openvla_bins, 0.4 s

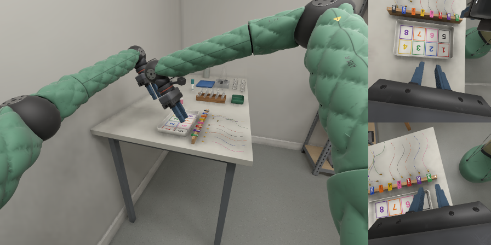R -3 -20 675, 50 83 25, -31 44 -84, 28. L -137 -132 812, 42 88 23, -44 42 -79, 28. Camera 402, 0 -88 -47

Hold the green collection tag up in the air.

128 155 143 128 128 128 65 128 155 142 128 128 128 64
